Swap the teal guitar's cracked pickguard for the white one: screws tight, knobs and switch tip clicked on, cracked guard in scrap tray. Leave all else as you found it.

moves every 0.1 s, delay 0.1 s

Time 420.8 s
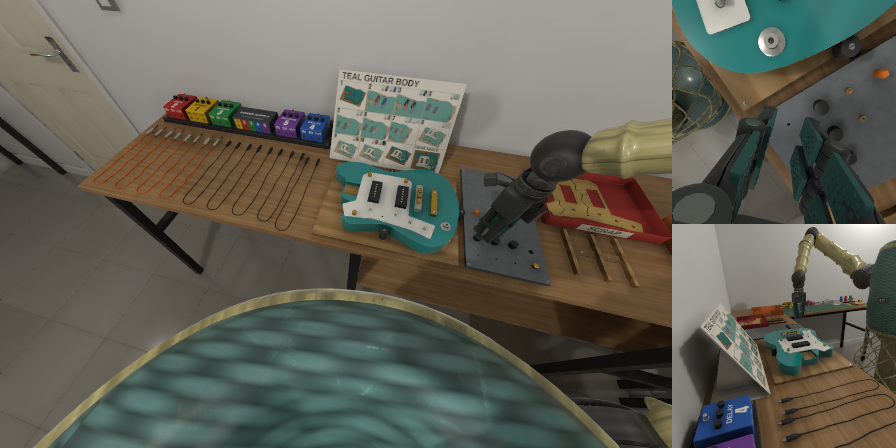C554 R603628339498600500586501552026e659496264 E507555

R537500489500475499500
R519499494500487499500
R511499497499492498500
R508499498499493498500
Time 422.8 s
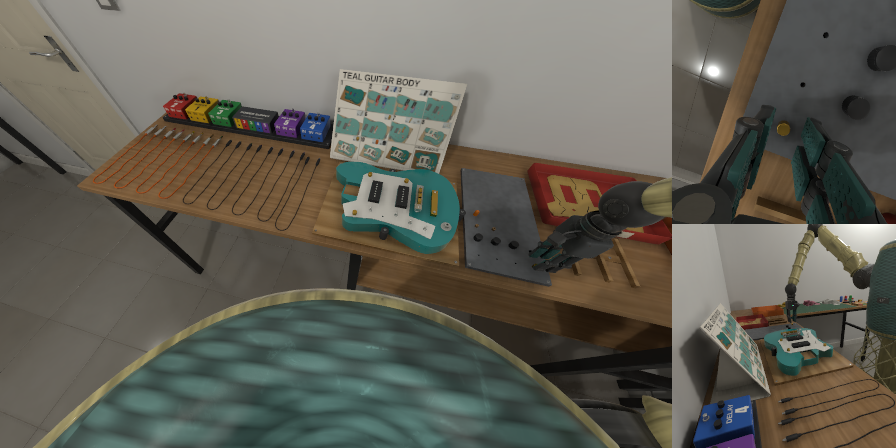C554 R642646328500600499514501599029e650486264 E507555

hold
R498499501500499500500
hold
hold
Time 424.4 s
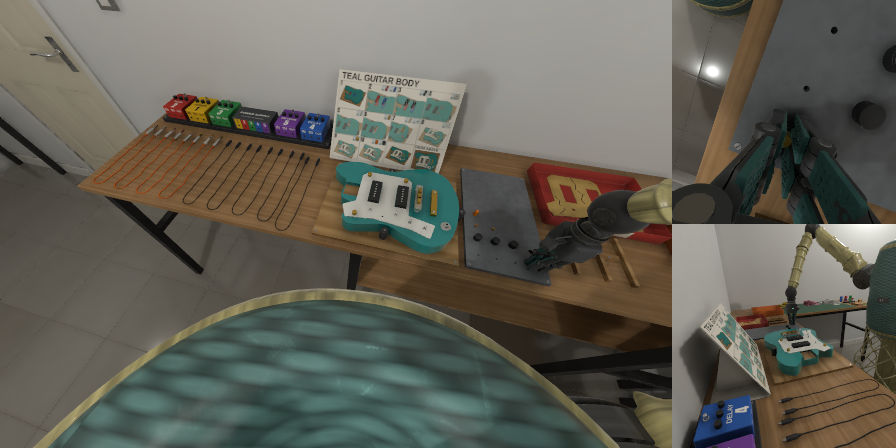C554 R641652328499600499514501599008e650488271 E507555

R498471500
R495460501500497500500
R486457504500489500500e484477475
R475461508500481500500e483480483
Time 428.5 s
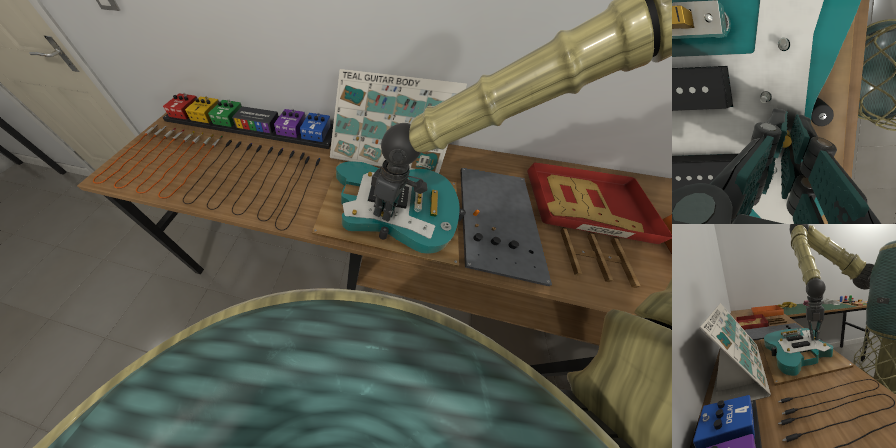C554 R537639363499600500444499417008e618500325 E507555

R500503500500542500500
R500503500500552500500e475481500
R500503500500555499500
R500503500500556499500
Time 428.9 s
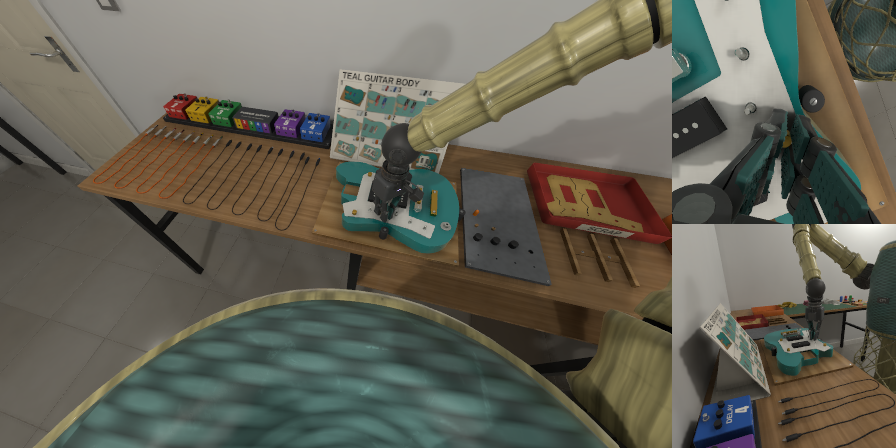C554 R537639363499600500409499458008e611494325 E507555

R500503500500557500500
R500503500500558500500
R500503499500558499500
R500503499499558499500
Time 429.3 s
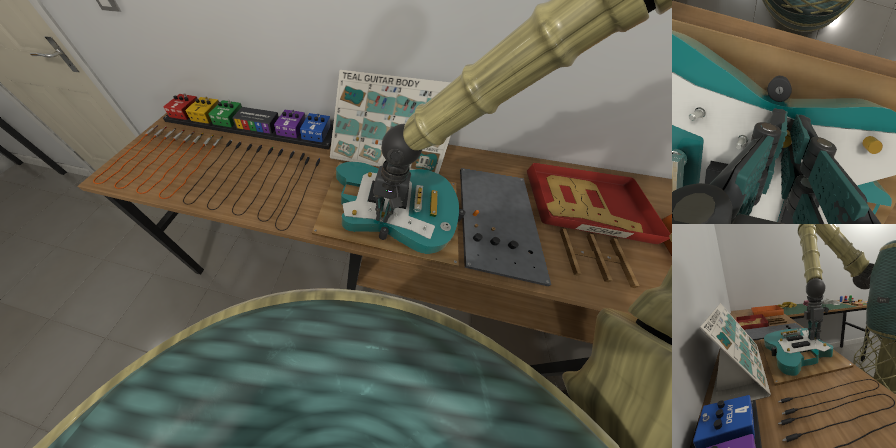C554 R537639363499600500409499541008e595484323 E507555

R500503499499559499500
R500503499500559499500
R500503499500558499500
R500503499499558499500
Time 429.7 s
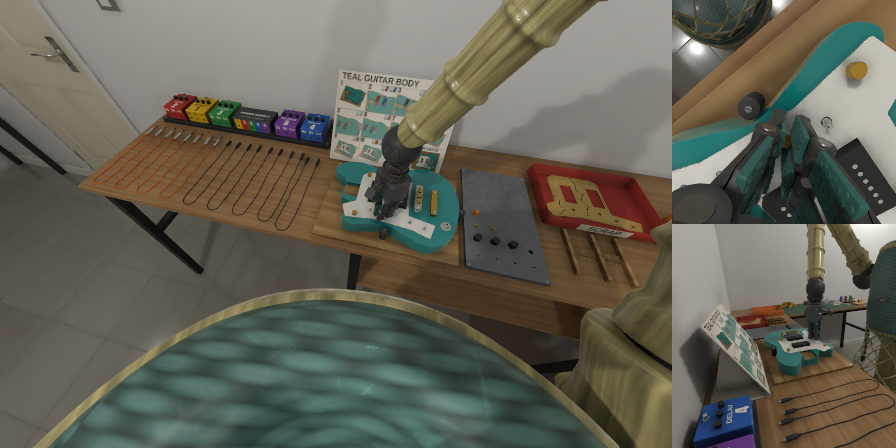C554 R537639363499600500475500597008e575476321 E507555

R500503499499558499500
R500503499499558499500
R500503499500558499500
R500503499500558499500
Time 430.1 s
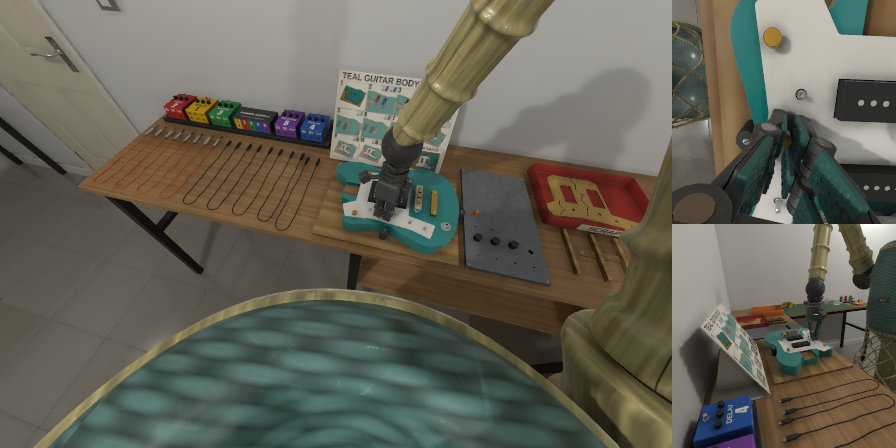C554 R537639363499600500558501581008e558472318 E507555

R500503499499558499500
R500503499499559500500
R500503499499559500500
R500503499499555499500
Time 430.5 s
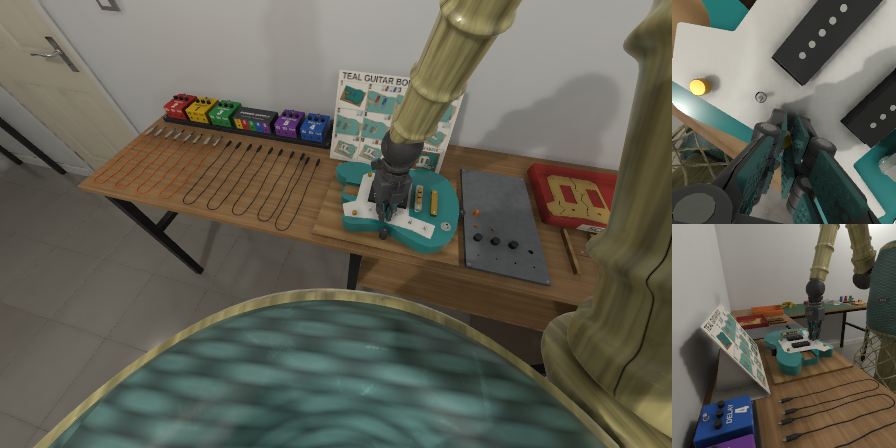C554 R537639363499600500600501506008e544471316 E507555

R500503499499549499500e476504498
R500503499499547499500e492503501
R500503499499547500500e497502502
R500503499500547500500e499502502
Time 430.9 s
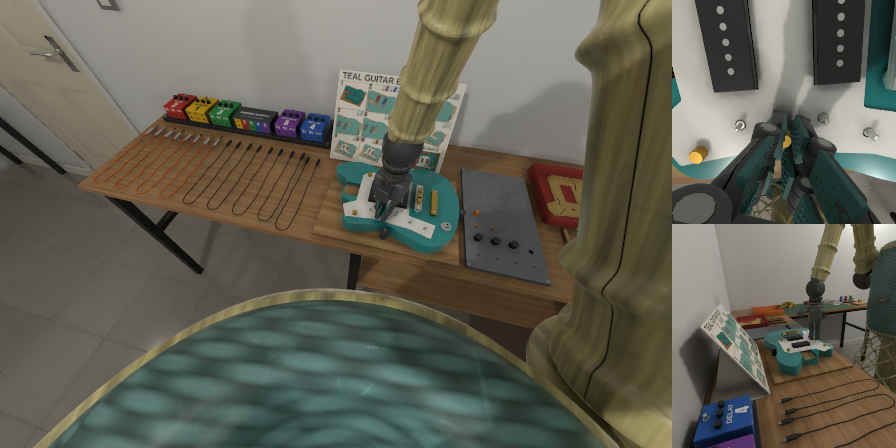C554 R537639363500600500575500434008e535471314 E507555

R500503499499546499500e499502502
R500503500499546500500e502502503
R500503499500541500500e503502503
R500503499500523500500
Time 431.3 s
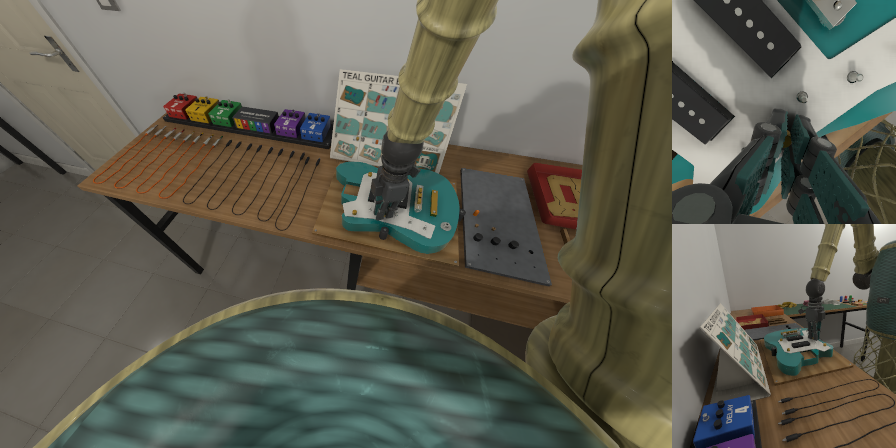C554 R537639363500600500515500401008e535471314 E507555

R500503500500508500500
hold
hold
R500502500500500500511
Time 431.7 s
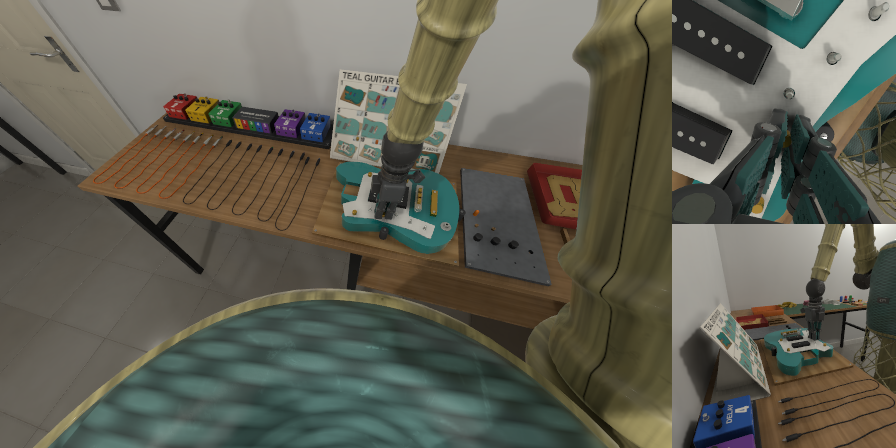C554 R537639364500600500493500400008e535472314 E507555

R500501500500496500500
R500501500500475500500
R500500499500453500500
R501500499500444500500e535499506
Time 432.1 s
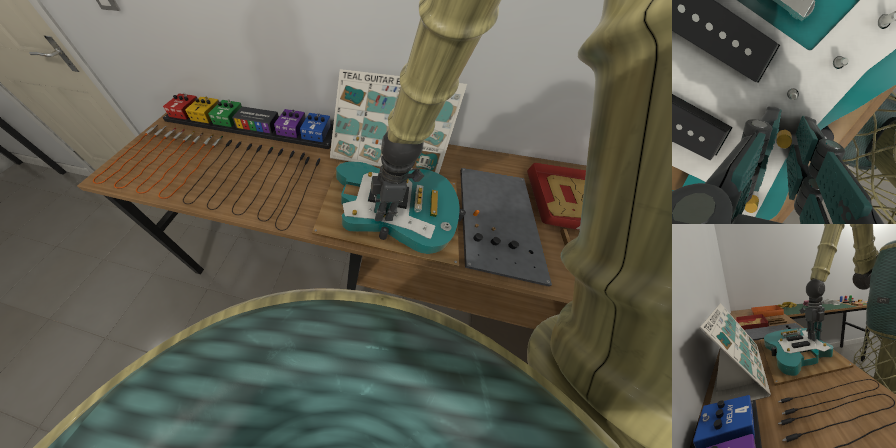C554 R537639363500600500510500400019e538471315 E507555

R500500500500443500500
R499500500500443500500
R500500500500442500500
R500500500500443500500
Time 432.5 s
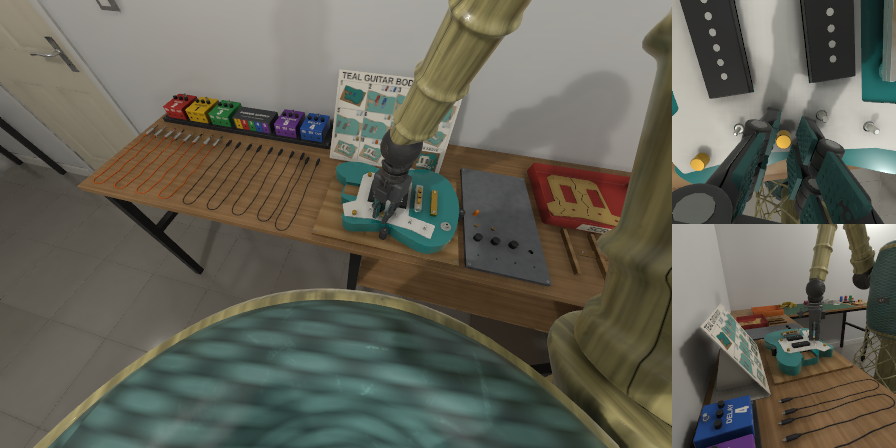C554 R537639363500600500583500444019e552471317 E507555

R500500500500443500500e539506506
R500500500500443500500
R500500500500443500500
R500500500500443500500
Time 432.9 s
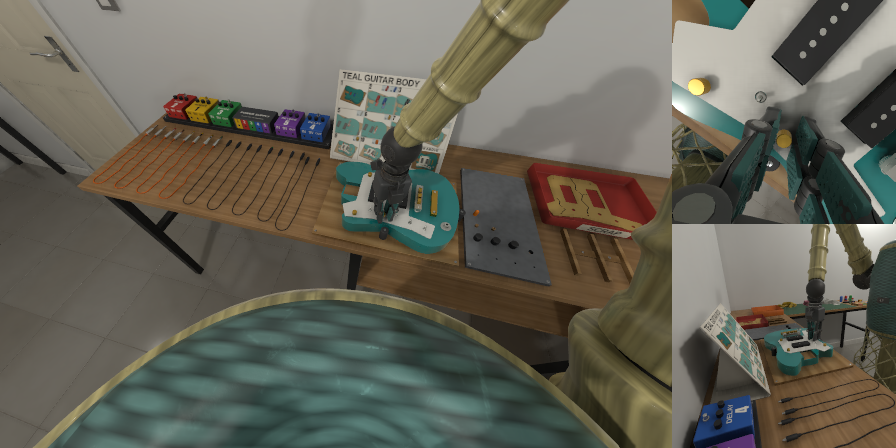C554 R537639363500600500596500528019e568474320 E507555

R500500500500443500500
R500500500500443500500e549520507
R500500500500443500500
R500501500500443500500
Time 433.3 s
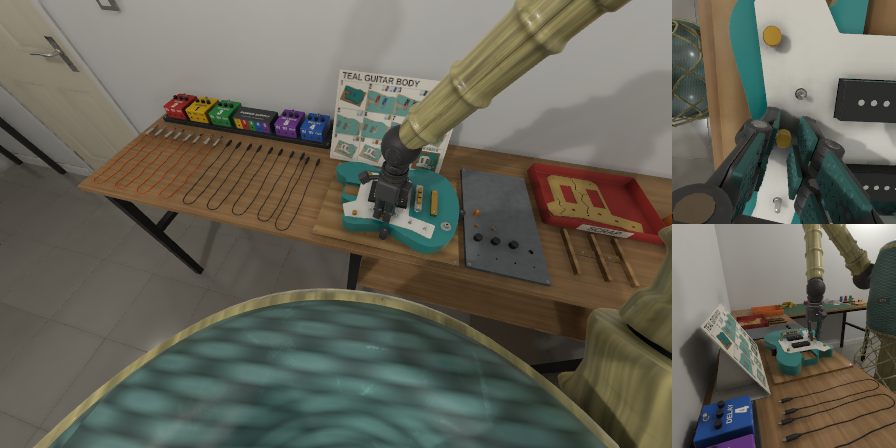C554 R537639363500600500539500592019e588481323 E507555

R499501499500443500500
R499500499499444500500e538526504
R499500500499445500500
R500500500500446500500
